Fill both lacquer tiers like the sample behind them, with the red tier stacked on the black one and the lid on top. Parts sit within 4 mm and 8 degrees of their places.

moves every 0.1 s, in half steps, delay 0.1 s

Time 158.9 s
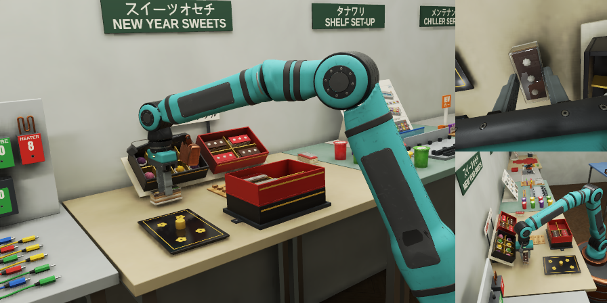C512 R447588545500600500446500584039

R587386476
R619378465
R646378458
R658386453
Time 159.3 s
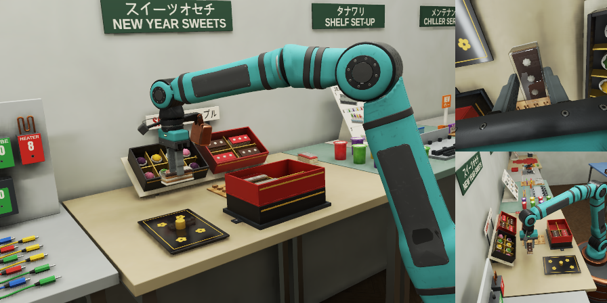C512 R460573542500600500446500584039

R663412451500500500500
R665440451
R667468452
R667486452
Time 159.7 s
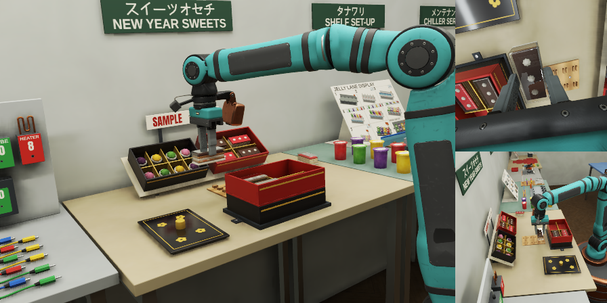C512 R485559535499600500446500584039

R667494452
R666498449
R665496451
R665498451
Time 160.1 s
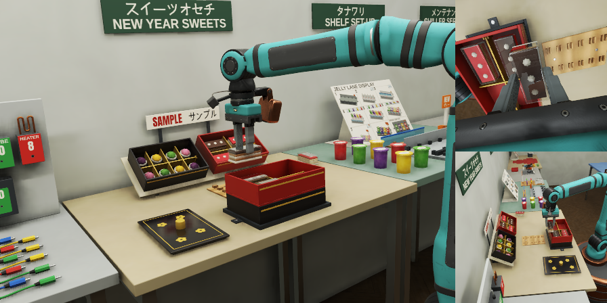C512 R510558527499600500446500584039

R658504453
R647510456
R617520464
R585526475
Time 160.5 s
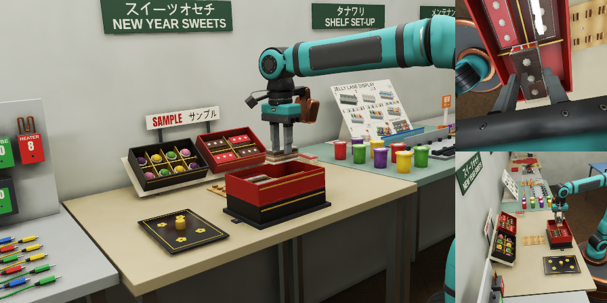C512 R535559520499600500446500584039

R548522485
R521512492501498498500
hold
hold
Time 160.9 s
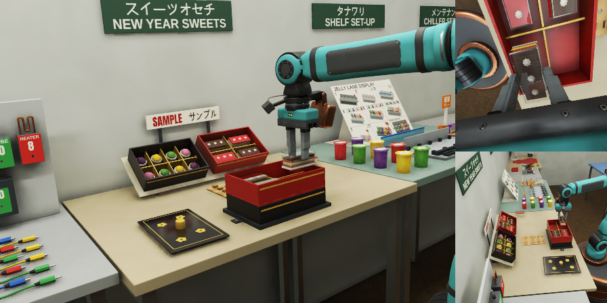C512 R543563518500600500446500584039

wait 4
R501500498
hold
hold
hold
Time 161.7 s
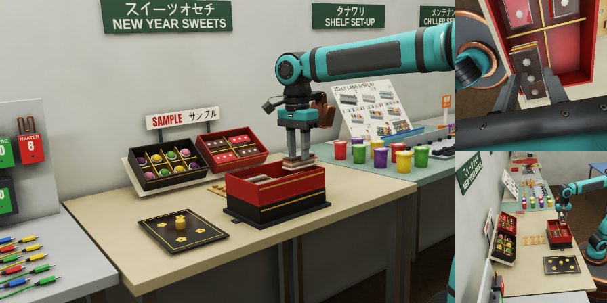C512 R543563518500600500446500584039

hold
R501510498
R501524498
R501550498
R498566499
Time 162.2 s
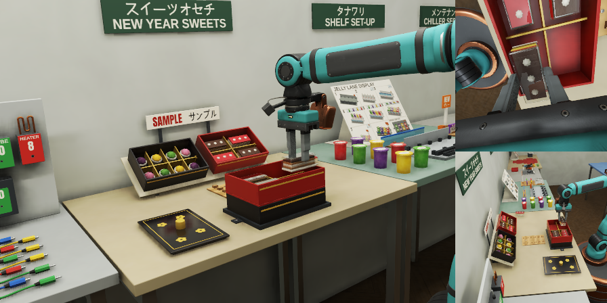C512 R543565518500600500446500584039

R501568498
R501556498
R501534498
R501516498
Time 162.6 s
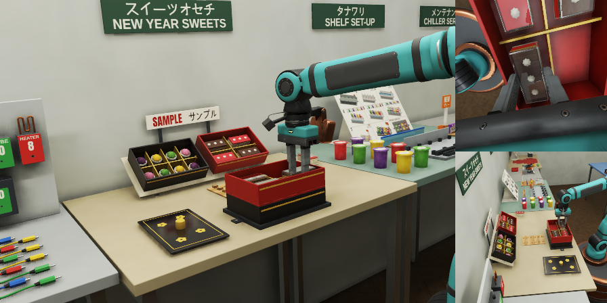C512 R543575518500600500446500584039

hold
hold
hold
R501498498500500500510
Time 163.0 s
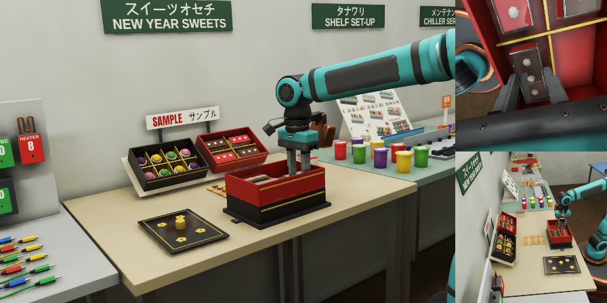C512 R543577518500600500446500584039

R501498498500500500505
hold
hold
hold
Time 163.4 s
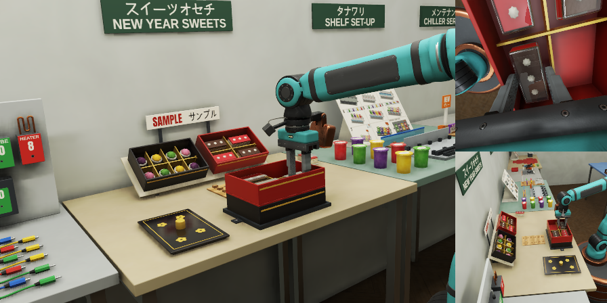C512 R543577518500600500446500584044

hold
R501480498
R501460498
R502436501
R503424505500498500500
R507436525500492500500
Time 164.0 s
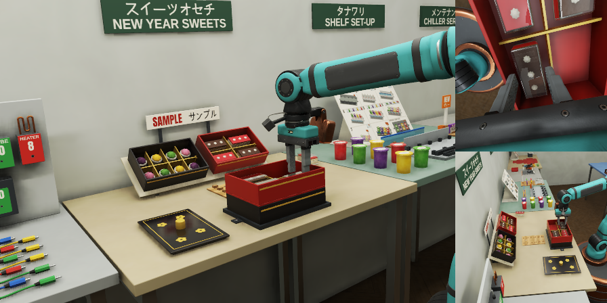C512 R542573518500600500446500584044

R514460552500482500500
R524482595500468500500
R532494629500456500500
R539496654500448500500
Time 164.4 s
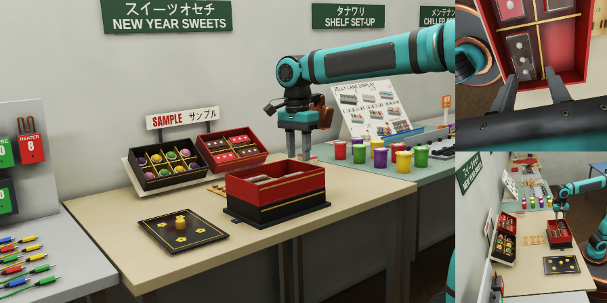C512 R544565525500600500439500580044

R542498667502444501500
R543498671502442501500
R544498674502440501500
R543498676502440499500
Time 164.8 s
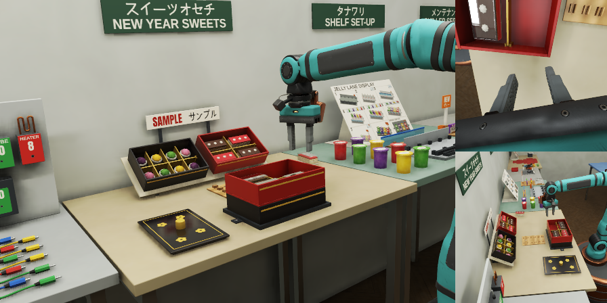C512 R550564549500600499419500559044

R545500676502440499500
R545500676502442499500
R543500676502442501500
R543504676502442501500
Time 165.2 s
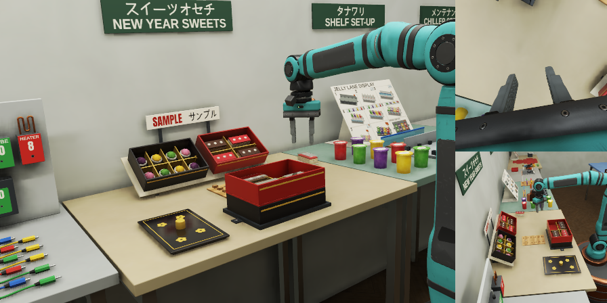C512 R556564577500600499405500530044

R543512676502440501500
R543536676502440501500
R544562674502440499500
R541586669502444499500
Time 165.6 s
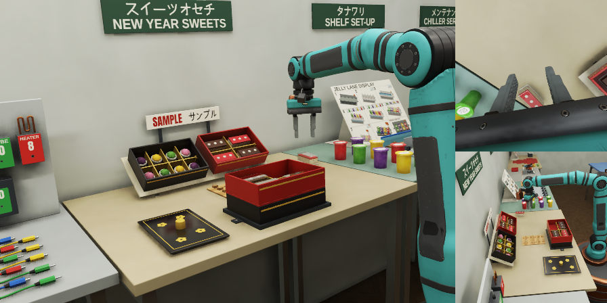C512 R563566604499600499400499499044

R539598656502448499500
R532588624502458501500
R523568590500468500500
R514540550
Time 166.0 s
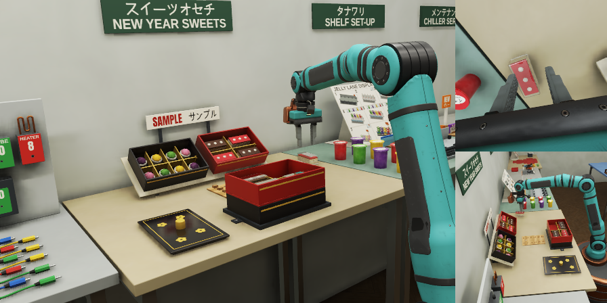C512 R570582631500600500405500468044

R506518523
hold
hold
R500498500502500501500
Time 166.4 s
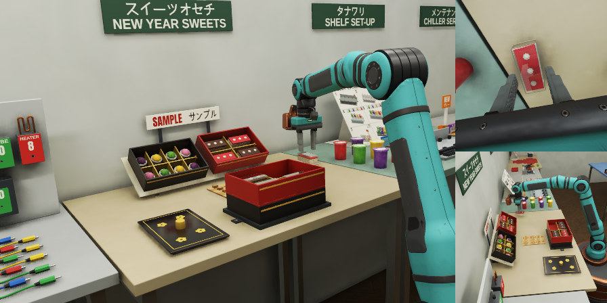C512 R571585636500600500407500463044

hold
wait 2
R502510499500500500513
R502522499
R502534499
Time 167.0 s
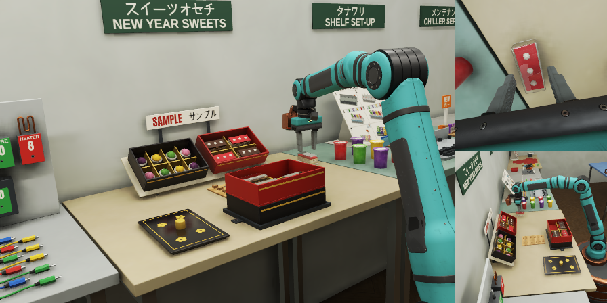C512 R571586636500600500407500463057

R502536499
R501526498
R501514498
hold
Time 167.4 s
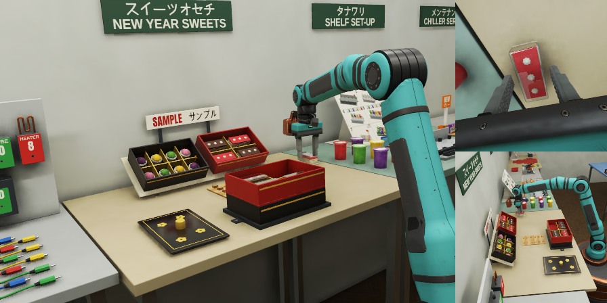C512 R571592636500600500407500463057

hold
hold
R501498498500500500480
hold
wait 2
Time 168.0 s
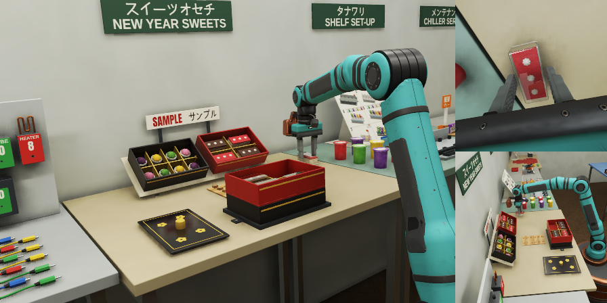C512 R571592636500600500407500463039

R501496498500500500497
R501496498500500500496
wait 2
R501482498
R499464496500502500500
R494432479500508500500
R486408456500516500500
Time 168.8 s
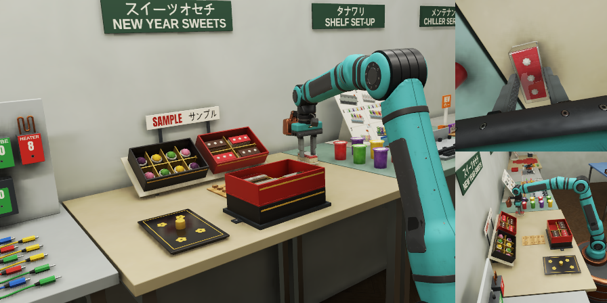C512 R571590636500600500407500463039

R472388419500530500500
R461380388500542500500
R449380364500552500500
R447388350500556500500
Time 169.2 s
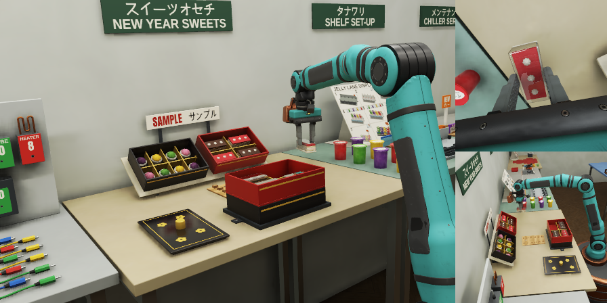C512 R568575627500600500403500475039

R445412343500558500500
R445436342500558500500
R443464341500560500500
R443482341500560500500
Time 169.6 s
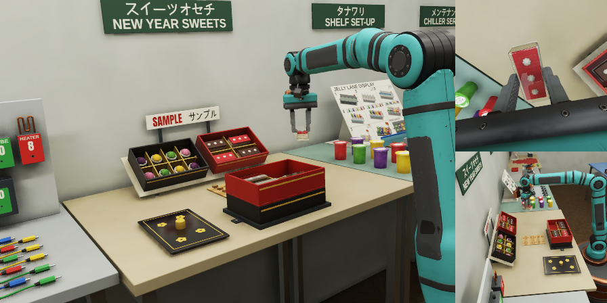C512 R558560600500600501400500510039

R443494341499560502500
R445498342498560501500
R445498342498560501500
R445498342498560499500
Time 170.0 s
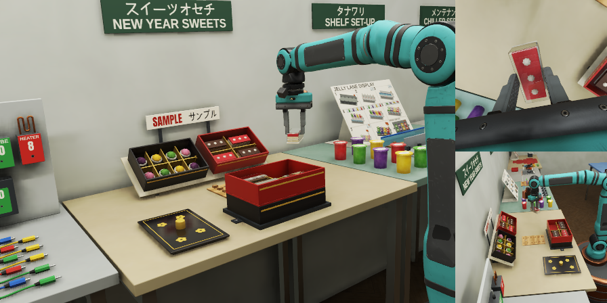C512 R550558579500600501407500538039

R443498341500560500500
R443500341500558500500
R447506348499556502500
R452512360499552502500
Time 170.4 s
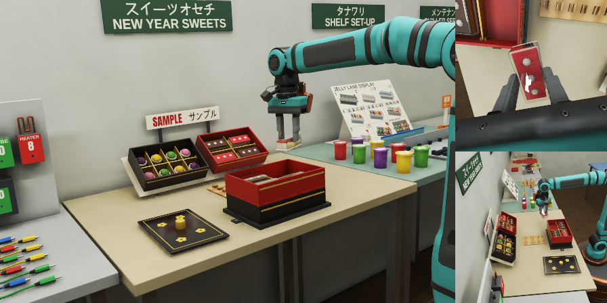C512 R541558554501600501425500566039

R462520390498542501500
R472526420498530501500
R484522456
hold
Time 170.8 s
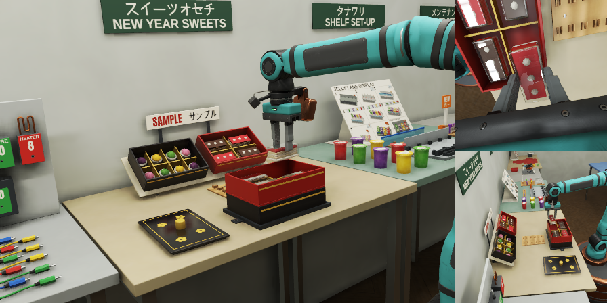C512 R534561535500600501443500582039

R498504491
hold
hold
hold
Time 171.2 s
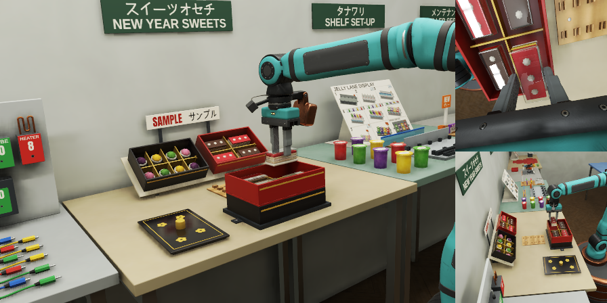C512 R533563533500600500446500584039

R501510498
R501524498
R501550498
R502566499
R502568499
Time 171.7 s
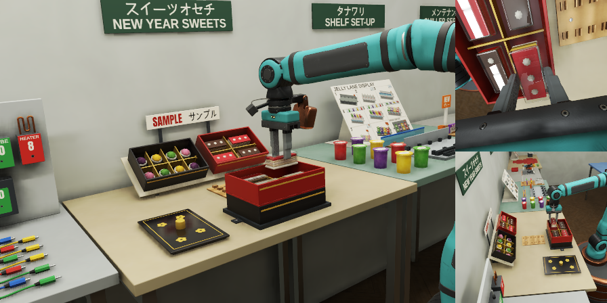C512 R533566533500600500446500584039

R502556499
R501534498
hold
hold
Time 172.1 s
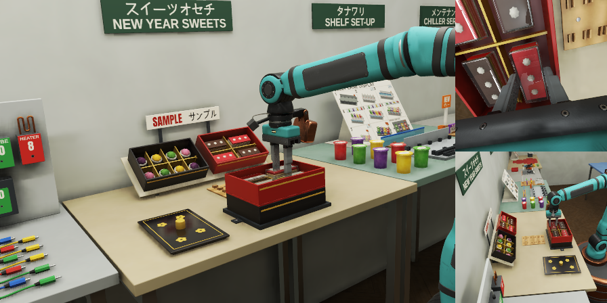C512 R533576533500600500446500584039

hold
hold
R502498499500502500510
R502498499500502500505
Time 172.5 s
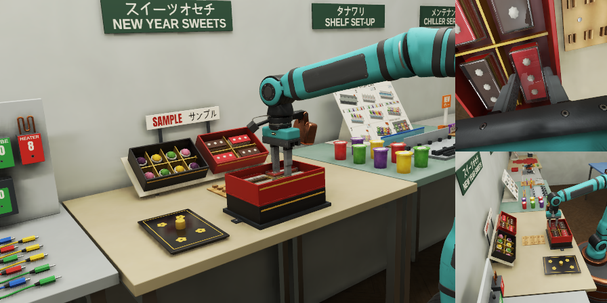C512 R533577533500600500446500584041

hold
hold
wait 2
R501482498
R501464498
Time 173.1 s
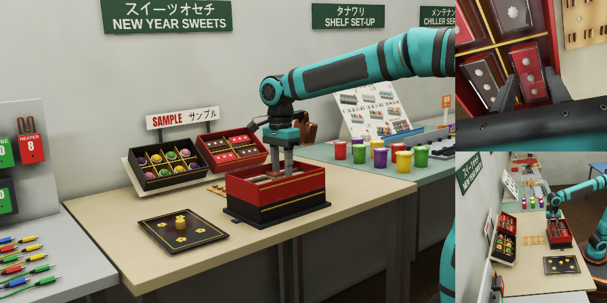C512 R533577533500600500446500584044

R501440498
R499426498
R486434490
R467454478
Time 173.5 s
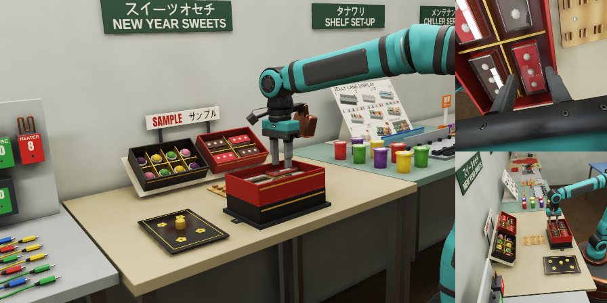C512 R533570533500600500446500584044

R435478458
R408490439
R385496424
R371498415500502500500
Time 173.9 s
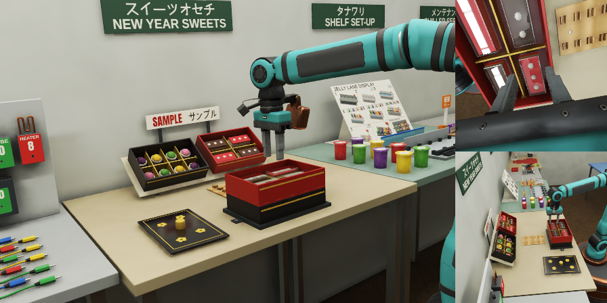C512 R525565528500600500446500584044

R364500409
R361500408
R359512407499502502500
R359528407
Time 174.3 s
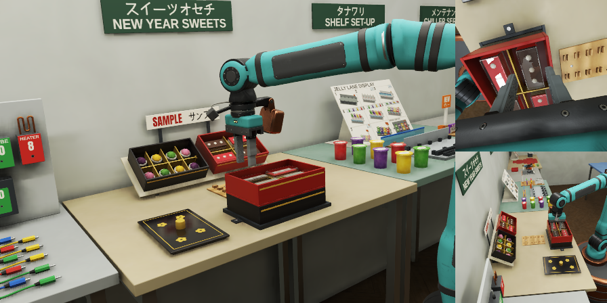C512 R502565513501600500447500585044

R359554407499502502500
R361578408
R368592412499502502500
R379596418
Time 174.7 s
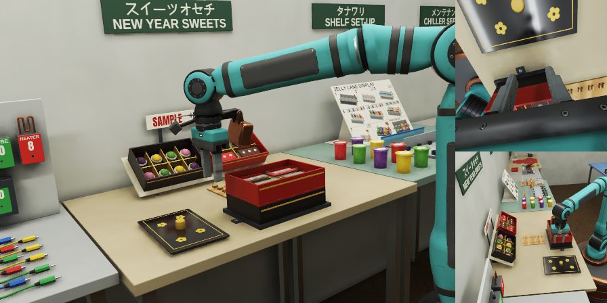C512 R482571501501600501448500585044

R405582434
R433562453
R462536474
hold
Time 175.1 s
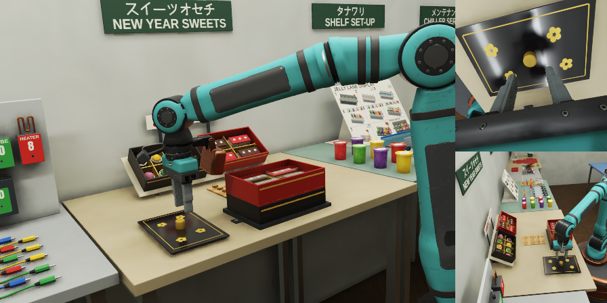C512 R465585490501600501448500586044

hold
R501500498
hold
hold
hold
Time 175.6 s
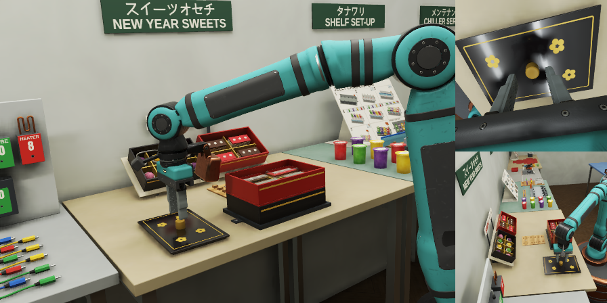C512 R463587488500600500448500586044

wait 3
R506512502500502500500
R507526504
R507540506
R503540503500502500500
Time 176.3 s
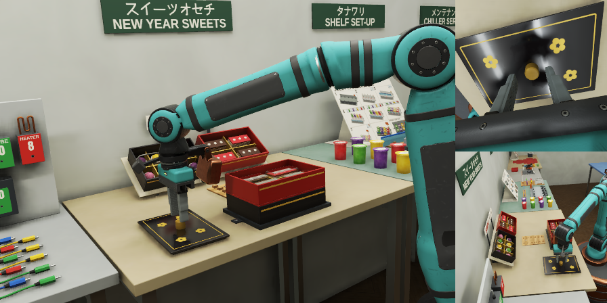C512 R464591489500600500449500586044

R502530501
hold
hold
hold
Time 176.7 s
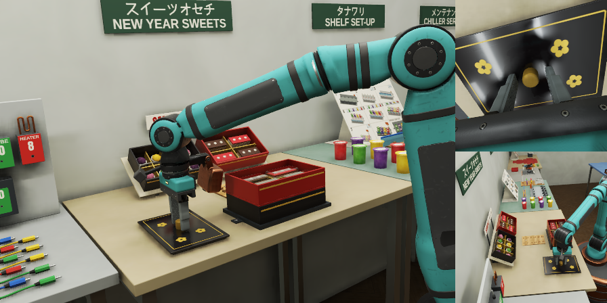C512 R464595489500600500450500586044

hold
R502498499500500500460
R502498499500500500460
R502498499500500500466
hold
